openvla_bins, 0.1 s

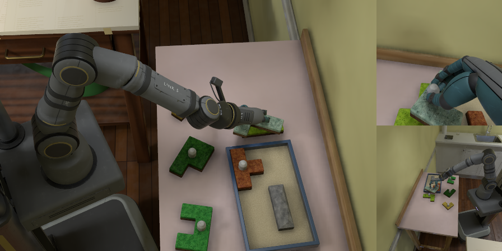R 173 -32 1327, 19 -5 98, 97 19 -18, 15, tips 13 25 104, 18 53 106, 4 52 105. Base. Camera 1215, -1 -54 -84

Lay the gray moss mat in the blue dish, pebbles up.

134 137 123 128 139 143 0 128 128 128 128 128 128 128 128 128 128 128 128
